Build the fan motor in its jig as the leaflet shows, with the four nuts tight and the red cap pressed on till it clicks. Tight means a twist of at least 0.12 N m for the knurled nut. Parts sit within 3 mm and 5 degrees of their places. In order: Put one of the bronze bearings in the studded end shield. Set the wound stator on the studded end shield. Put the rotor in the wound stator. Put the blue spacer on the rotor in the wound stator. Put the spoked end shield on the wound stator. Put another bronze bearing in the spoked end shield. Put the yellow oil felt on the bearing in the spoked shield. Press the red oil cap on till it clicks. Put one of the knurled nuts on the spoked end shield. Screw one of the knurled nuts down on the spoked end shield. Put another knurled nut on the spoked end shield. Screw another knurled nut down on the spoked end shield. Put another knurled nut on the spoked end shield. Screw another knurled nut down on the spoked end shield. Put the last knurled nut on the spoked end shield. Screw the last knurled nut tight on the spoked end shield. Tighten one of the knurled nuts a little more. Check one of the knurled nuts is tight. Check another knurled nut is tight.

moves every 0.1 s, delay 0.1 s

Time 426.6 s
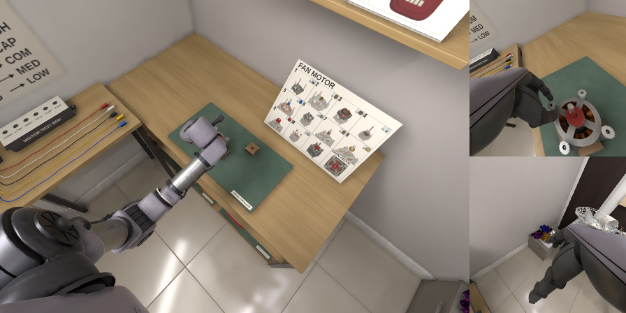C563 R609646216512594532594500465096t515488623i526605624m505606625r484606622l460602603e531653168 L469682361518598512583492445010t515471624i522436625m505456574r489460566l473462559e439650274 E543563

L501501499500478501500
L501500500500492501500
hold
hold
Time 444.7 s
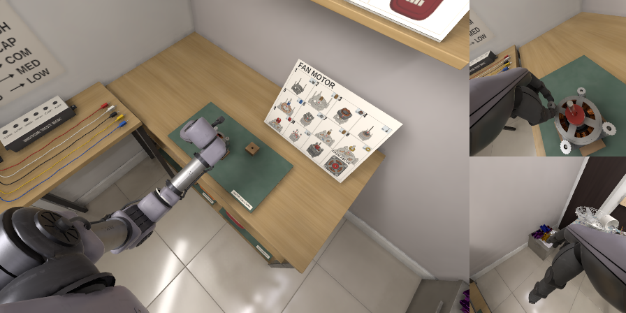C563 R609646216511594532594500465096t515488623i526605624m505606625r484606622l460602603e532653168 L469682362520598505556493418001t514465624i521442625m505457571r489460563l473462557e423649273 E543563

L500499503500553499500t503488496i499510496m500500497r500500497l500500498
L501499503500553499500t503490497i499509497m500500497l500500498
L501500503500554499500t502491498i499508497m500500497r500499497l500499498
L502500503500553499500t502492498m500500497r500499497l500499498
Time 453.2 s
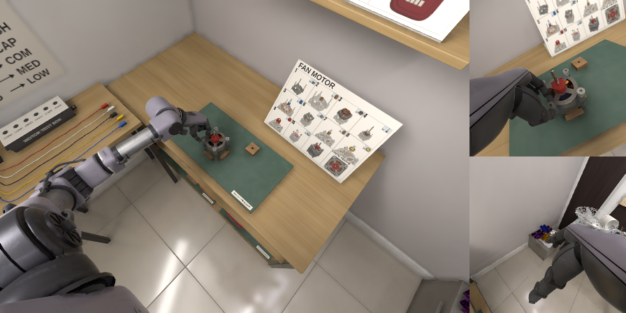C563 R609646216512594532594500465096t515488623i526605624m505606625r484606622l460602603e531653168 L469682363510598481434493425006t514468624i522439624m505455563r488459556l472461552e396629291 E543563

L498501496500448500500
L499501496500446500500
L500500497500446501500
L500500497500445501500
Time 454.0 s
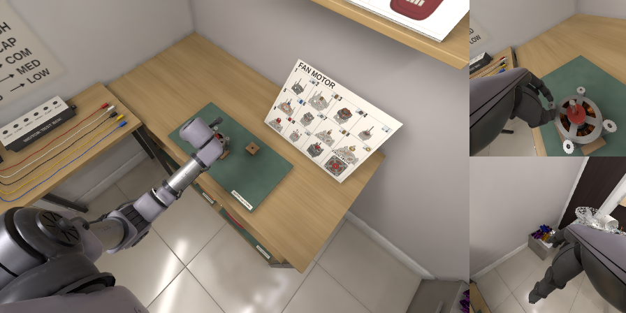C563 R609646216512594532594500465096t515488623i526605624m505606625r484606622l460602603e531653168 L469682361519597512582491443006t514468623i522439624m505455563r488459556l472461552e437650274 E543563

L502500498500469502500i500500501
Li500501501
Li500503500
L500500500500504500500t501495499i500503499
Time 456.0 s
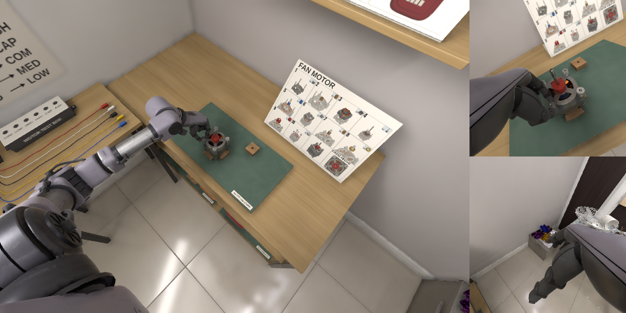C563 R609646216512594532594500465096t515488623i526605624m505606625r484606622l460602603e531653168 L469682363509598481429493430002t514466624i521441625m505456563r488458556l473461552e396629291 E543563

Lt500501500i500499500
L500500500
L500500500499495500500i500499500
L499500499499476501500t500501500
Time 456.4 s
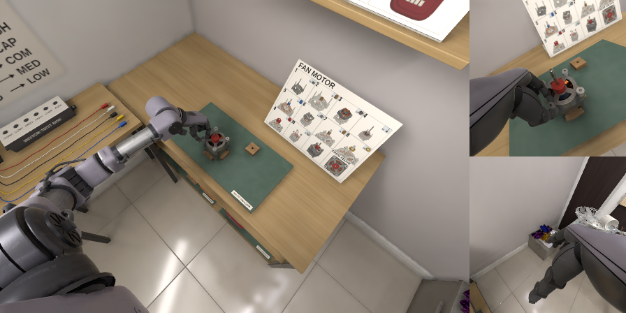C563 R609646216512594532594500465096t515488623i526605624m505606625r484606622l460602603e531653168 L469682363510598481431493428005t514468624i522440625m505456565r488459558l473461553e397629291 E543563

L498500498500457501500t500502500i500498500
L498501496500449500500t500502500
L499501496500446500500m500500501
L499500497501445500500i500499500m500501503r500501502l500501502
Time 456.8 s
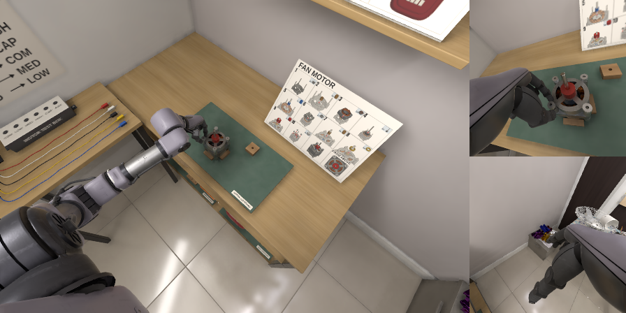C563 R609646216512594532594500465096t515488623i526605624m505606625r484606622l460602603e531653168 L468682362520598491495492400008t514470624i522438625m505456565r488459558l473461553e405640279 E543563

L500500497501446501500t501501500i500499500m500501504r500501503
L501501496500446501500m500500505r500501505l500501504
L502501497500445501500i500499500m500500505r500500505l500500504
L502501497500446501500i500499500m500500504r500500505l500500503
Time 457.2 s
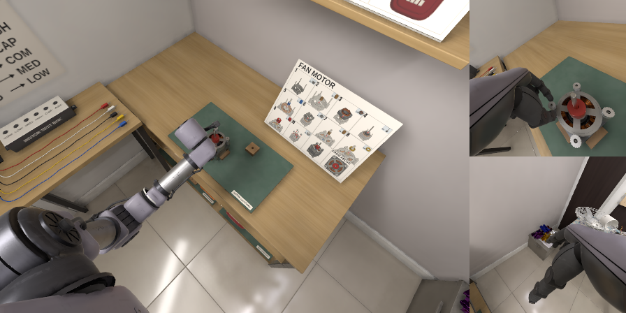C563 R609646216512594532594500465096t515488623i526605624m505606625r484606622l460602603e531653168 L469682361521598506561492421009t515471624i522437625m505457570r489460562l473462556e424649272 E543563

L502500497500449501500t500499500i500501500m500500503l500500502
L502499498499469501500t501496500i500504500r500500502
hold
Lt500499500i500501500
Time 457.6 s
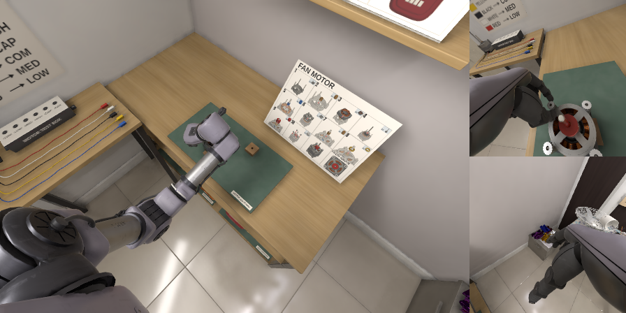C563 R609646216512594532594500465096t515488623i526605624m505606625r484606622l460602603e531653168 L469682361514598517594492467006t515469624i522439625m505457574r489460566l473462559e444649276 E543563

L499501500500505501500t500495498i499505498m500500499r500500499l500500499
L499501502500523501500t501488496i499511496m500500497r500500497l500500497
L498500502500543500500t502483495i499515494
L497500502500552500500t502485496m500500497r500500497
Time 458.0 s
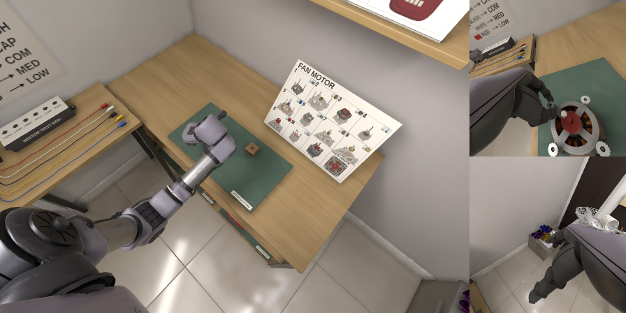C563 R609646216512594532594500465096t515488623i526605624m505606625r484606622l460602603e531653168 L469682361517598512584493446002t515466623i522441625m505457572r489460564l473462557e441650275 E543563

L498500503500553500500m500500497r500500497l500500498
L499499503500554499500m500500497l500500498
L500499503500553499500m500500497r500500497l500500498
L500500503500553499500t503486495m500500497l500499498
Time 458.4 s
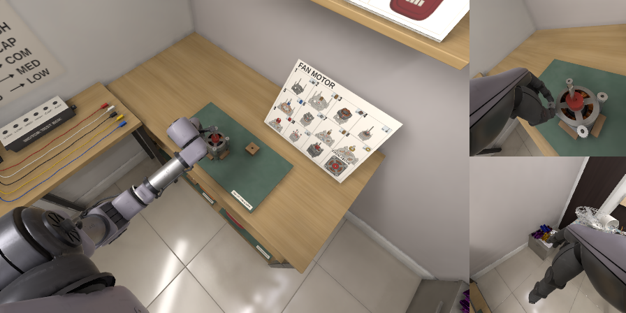C563 R609646216511594532594500465096t515488623i526605624m505606625r484606622l460602603e532653168 L469682362519598495510492401001t514465624i521441624m505457568r489460560l473462555e411644276 E543563

L501500503500554499500m500500497r500499497l500499498
L502499503500554499500
L502499502500550499500t504486495m500499498r500499498l500499498
L502499502500531498500
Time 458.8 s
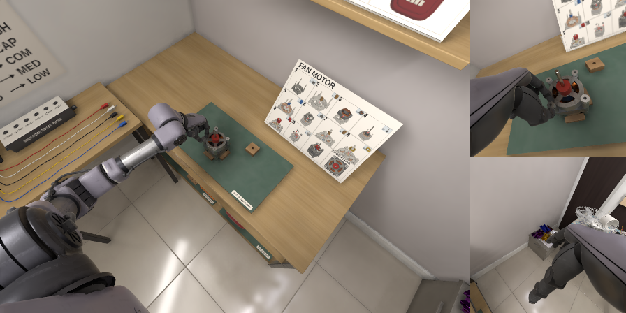C563 R609646216511594532594500465096t515488623i526605624m505606625r484606622l460602603e532653168 L469682363509598482436492423001t514465623i521441624m505456565r488459557l473461552e397630289 E543563

L501499501
Lm500499499r500499499l500499499
hold
Lt502489497i499510497
L500500500500501500500t501496499i500503499
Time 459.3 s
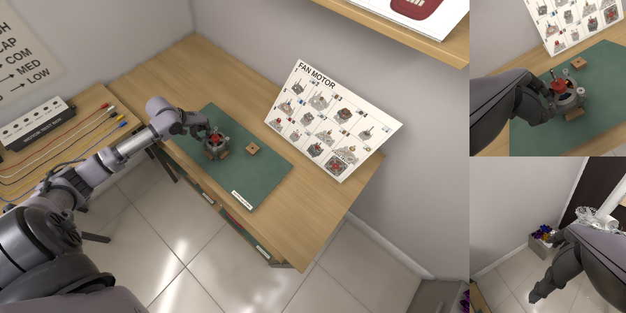C563 R609646216512594532594500465096t515488623i526605624m505606625r484606622l460602603e531653168 L469682363509598481429493429003t514466624i521442624m505455563r488458556l472460551e397629291 E543563

Lt500501500i500499500m500501501r500501501l500501501
hold
L500500500500496500500t500501500
L499500499499477500500i500499500
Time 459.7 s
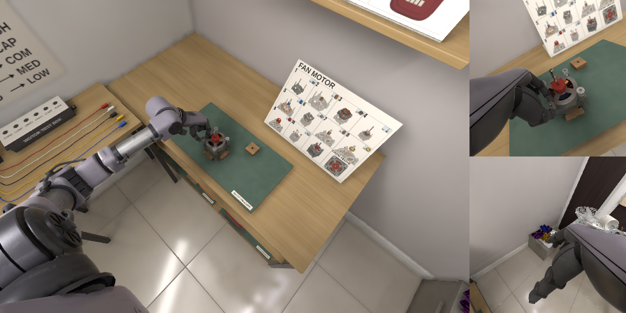C563 R609646216512594532594500465096t515488623i526605624m505606625r484606622l460602603e531653168 L469682363509598481429493430005t514468624i522440625m505456564r488459557l472461551e396629291 E543563

L498501498499457500500t500501500
L498501496500447500500
L499501496500446500500
L500500497500446501500
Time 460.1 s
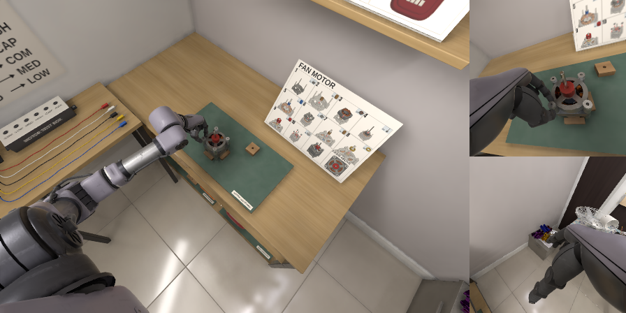C563 R609646215512594532594500465096t515488623i526605624m505606625r484606622l460602603e531653168 L468682362519598489484492402007t514469624i522439625m505456564r488459557l472461552e405640279 E543563

L500500497500445501500
L501500496500446501500t501501500m500500503r500501502l500501502
L501501496500445501500t501502500i500499500m500501506r500501505l500501504
L502501497500446501500i500498500m500500506r500501506l500501505
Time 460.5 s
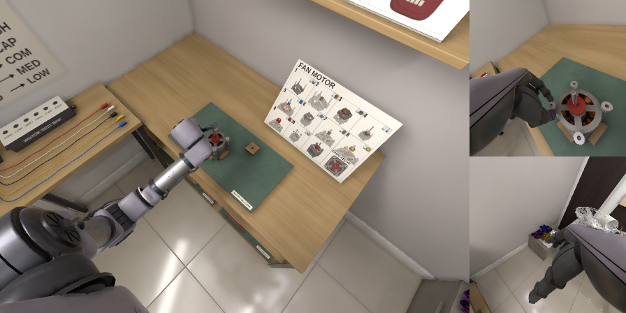C563 R609646215512594532594500465096t515488623i526605624m505606625r484606622l460602603e531653168 L468682362521597506562492422007t514469624i522439625m505456566r488459558l473461553e431650273 E543563

L503500497500450502500t500499501i500499501m500500507r500500507l500501506
L502500498500469502500t500496501i500502501m500500505
L501500499499489501500t500496500i500503500
Lt501496499i500504499
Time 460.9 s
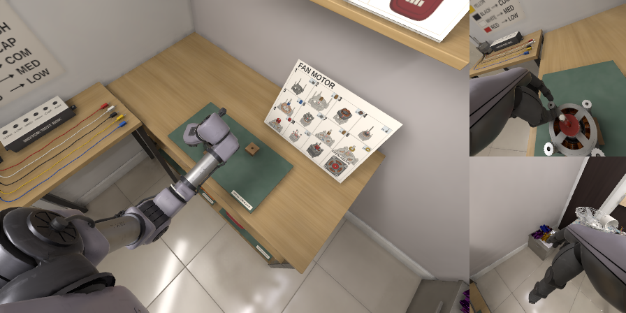C563 R609646216512594532594500465096t515488623i526605624m505606625r484606622l460602603e531653168 L469682361513598517594493468006t515468625i522438626m505456574r489460566l473463559e444649276 E543563

L499500500500505500500t500498500i500502500
L499500502500524500500t501495499i500504499
L498500503500543500500t500489497i499510497m500500498r500500498l500500498
L497500502500551500500t501485495i499514494m500500497r500500497
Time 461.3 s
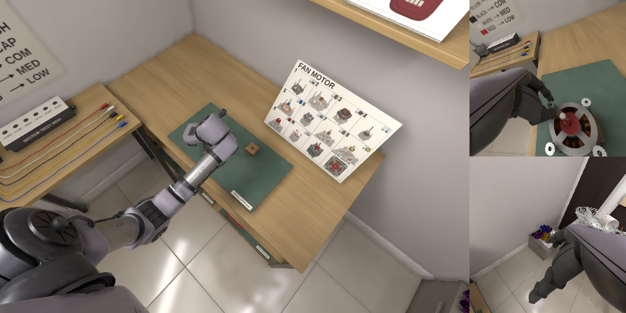C563 R609646216512594532594500465096t515488623i526605624m505606625r484606622l460602603e531653168 L469682361516598514588492454004t515467625i522439626m505457574r489460566l473462559e441650275 E543563

L498500503500554500500t501488496i499510496m500500497l500500497
L499499503501554500500t501491497i499508497m500500497r500500497
L499499503501554499500t502491497m500500497r500500497l500500498
L500499503500553499500t502488497i499509497m500500497l500500498
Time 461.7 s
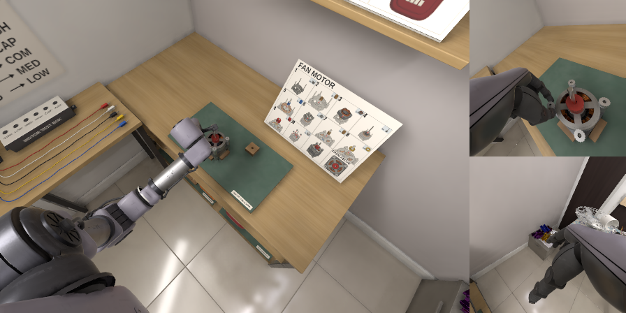C563 R609646216511594532594500465096t515488623i526605624m505606625r484606622l460602603e532653168 L469682362520598497519493402002t514466624i521441625m505456570r489459562l473462556e410644276 E543563

L501499503500553499500t502487496i499511496m500500497r500500497l500500498
L502499503500554499500t502486496i499512496m500500497l500499498
L502499503500550499500t502488496i499511496m500500497r500499497l500499498
L501498502500531499500t502491497i499509497m500500497l500499498
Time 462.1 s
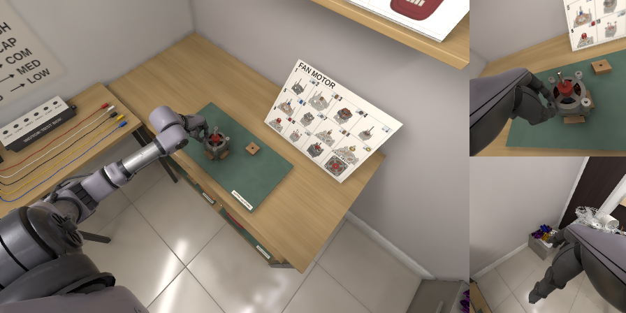C563 R609646216511594532594500465096t515488623i526605624m505606625r484606622l460602603e532653168 L469683363511598483443492418000t515463624i521443624m505456566r488459559l473462554e397630289 E543563

L501498501500511499500t502493498i500506498r500499498l500499498
Lt502494498i500505498m500499498r500499499
Lt501497499i500502499m500499500
Lm500500502r500500502l500500501
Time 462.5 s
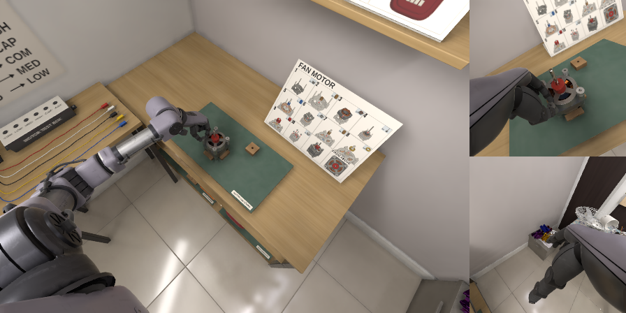C563 R609646216512594532594500465096t515488623i526605624m505606625r484606622l460602603e531653168 L469682363509598481429493430001t515465624i521442625m505456563r488458557l472461552e397629291 E543563

Lm500500503l500500502
L500500500500501500500t501497500i500502500m500500501r500500501l500500501
Lt500499500i500501500m500500498r500500498l500500499
Lt500499500i500501500r500500498
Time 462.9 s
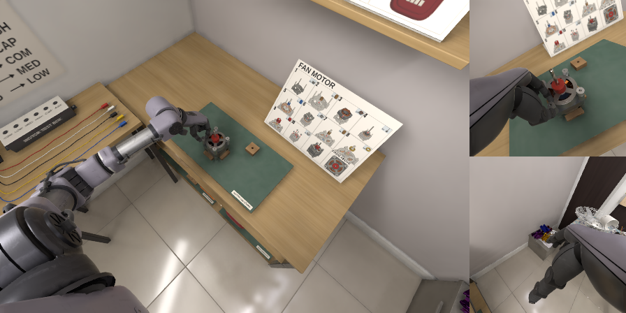C563 R609646216512594532594500465096t515488623i526605624m505606625r484606622l460602603e531653168 L469682363509598481429493430003t514466624i522441625m505456566r488458558l472461553e397629291 E543563

Lt500501500i500499500
L499500500500487500500
L498500499499466500500t500501499i500499499
L498501496499452500500t500503499i500497499
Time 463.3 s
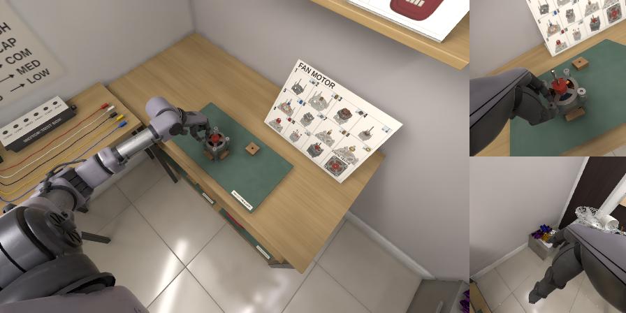C563 R609646216512594532594500465096t515488623i526605624m505606625r484606622l460602603e531653168 L469682363511598482440493420005t514468625i522440626m505456563r488458556l472461552e397632287 E543563

L499501496500447500500
L499501497501446500500i500498500
L500500497501446501500m500500503r500501502l500501502
L501500496500445501500t501501501i500499501m500500506r500501505l500501505
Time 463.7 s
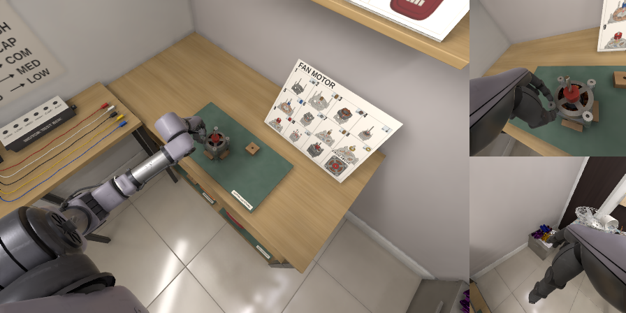C563 R609646216512594532594500465096t515488623i526605624m505606625r484606622l460602603e531653168 L468682362521598493504492400009t514470624i522437625m505456563r488458556l472461552e407642277 E543563

L502501496500446501500m500500506r500502506
L502501497500445501500m500500506r500501506l500501505
L503501497499446501500m500500505r500500505
L503500498499458501500t500496500i500503500m500500504l500500503
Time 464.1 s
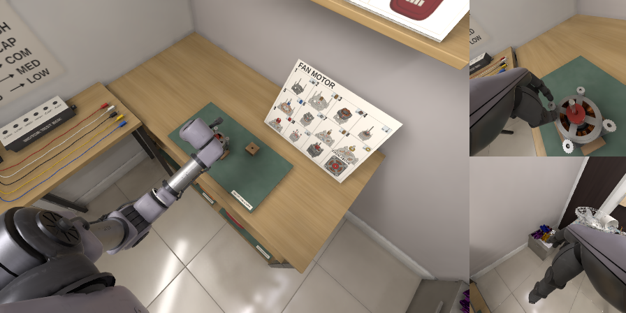C563 R609646216512594532594500465096t515488623i526605624m505606625r484606622l460602603e531653168 L468682361519598511576492435010t515471625i522436626m505456570r489460563l473462557e434650273 E543563

L502499499500480501500t500497499i500502499r500500502
Lt500492498i499507498m500500499r500500499l500500499
Lt500497500i500502500m500500501r500500501l500501500
L499501501499513501500t500497500i500501500m500501500r500501500
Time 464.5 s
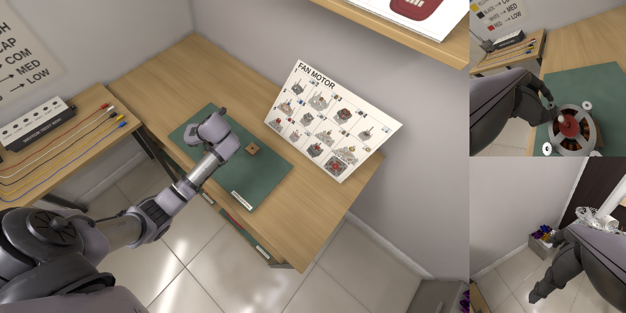C563 R609646216512594532594500465096t515488623i526605624m505606625r484606622l460602603e531653168 L469682361514598517594492468005t515468624i522439625m505456574r489460566l473462559e444649276 E543563

L498501502499535501500t501491497i500507497m500500498r500500498l500499499
L497501502500549500500t502485495i499514494m500500497l500500497
L497500502500553500500m500500497r500500497
L498499503500554500500t501485495m500500497r500500497l500500498
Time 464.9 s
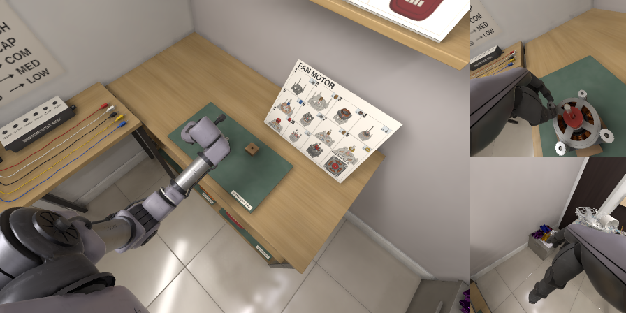C563 R609646216511594532594500465096t515488623i526605624m505606625r484606622l460602603e531653168 L469682362519598507565493424002t515466624i522441624m505456572r489460564l473463557e427649273 E543563

L498499503500555499500m500500497l500500498
L498499503500555499500i499512496m500500497r500500497l500500498
L499499503500555499500m500500497r500500497l500500498
L500499503500553499500
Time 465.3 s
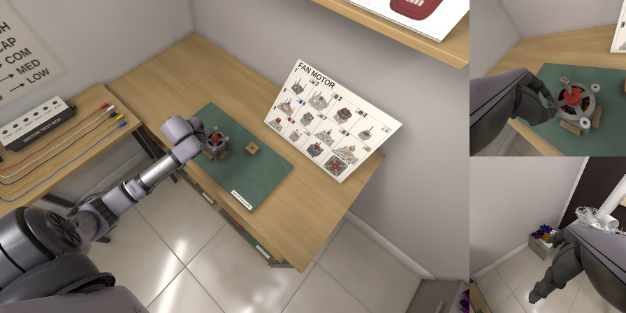C563 R609646216511594532594500465096t515488623i526605624m505606625r484606622l460602603e532653168 L469682362519598492499492400002t515466624i521441624m505456568r489460561l473463555e408642278 E543563

L501499503500554499500m500500497r500499497l500499498
L501499503500541499500
L500499503500520499500t502487495i499512495m500500497l500499498
L500499502500505499500t502486495m500499498r500499499l500499499
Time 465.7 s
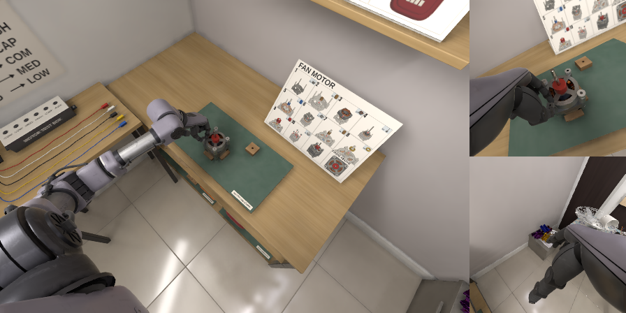C563 R609646216512594532594500465096t515488623i526605624m505606625r484606622l460602603e531653168 L469682362509598481430492429000t514464623i521443624m505456565r488459557l473462552e397629291 E543563

hold
hold
L499499502500501500500t502492498i500506498
Lt500499500i500501500m500501500
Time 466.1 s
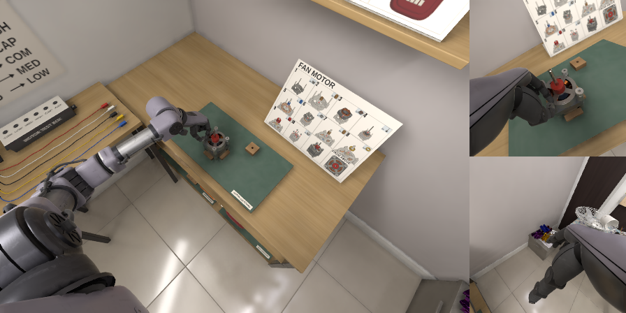C563 R609646215512594532594500465096t515488623i526605624m505606625r484606622l460602603e531653168 L469682363509598481429493430001t514465624i521442624m505455563r488458556l473461552e397629291 E543563

Lt500500499i500501500
L499500501500495500500t500500499i500500499
L498500500500476500500i500500499
L497500498500457500500t501500500i500499500
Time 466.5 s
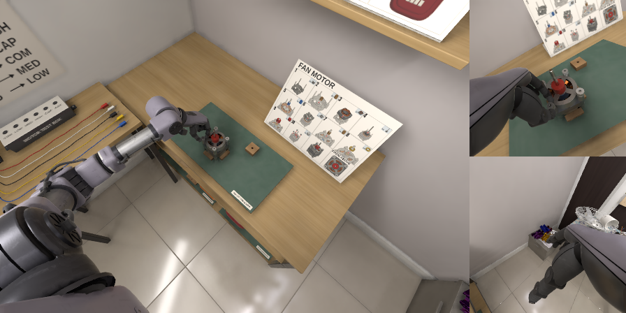C563 R609646216512594532594500465096t515488623i526605624m505606625r484606622l460602603e531653168 L469682363510598482434493425004t514468624i522441625m505456563r488458556l473461552e397630289 E543563

L498501496500448500500t500501500i500499500
L499501496500446500500t500501500
L499500497500444500500
L500500497500445501500i500501499
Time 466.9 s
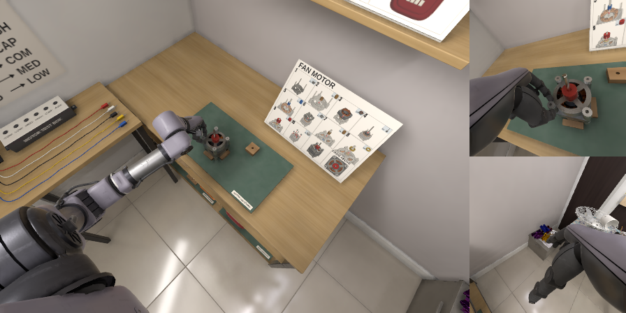C563 R609646216512594532594500465096t515488623i526605624m505606625r484606622l460602603e531653168 L468682362520598491494493400006t514468623i522438625m505456563r488458556l473461552e405640278 E543563

L501501496500446501500
L502501496500446501500
L503501497499445501500
L504500497499450501500t501501501i500495502m500500511r500502510l500501508
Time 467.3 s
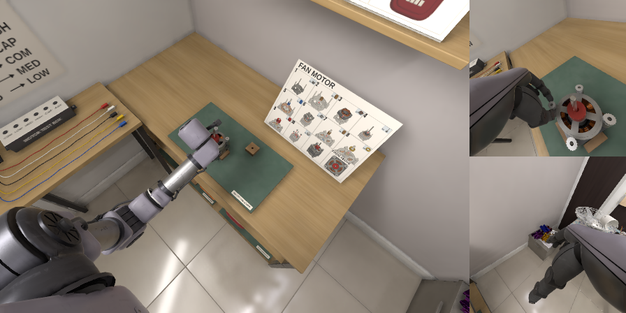C563 R609646216512594532594500465096t515488623i526605624m505606625r484606622l460602603e531653168 L468682361519598511576492435006t514468623i522439624m505456563r488458556l473461552e437650273 E543563

L503499498500469501500t501500501
L501500499t501495499i500502499m500500508r500501507l500501505
L498502499499499501500t501487496i499512496m500499499r500499499l500500499
L499500500499504501500t500500501i500501500m500500501r500500501l500500501
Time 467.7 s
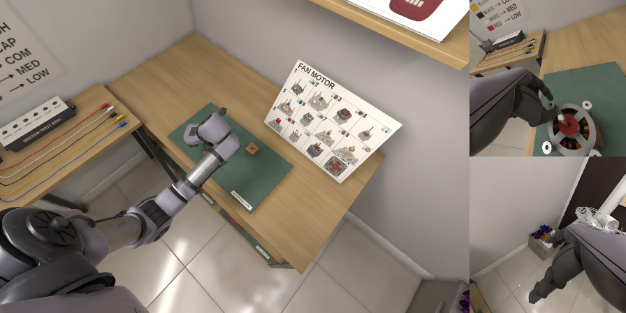C563 R609646216512594532594500465096t515488623i526605624m505606625r484606622l460602603e531653168 L469682361514598517594493467007t515468624i522436625m505457573r489460565l473462559e444649276 E543563

L499499502499523500500t500501501i500496502
L498500503500543500500t501495499i500503499m500500501r500500501l500500501
L497501502500551500500t502486496i499513496m500500497r500500497l500500497
L498500502500554500500t502483494i499515494l500500497
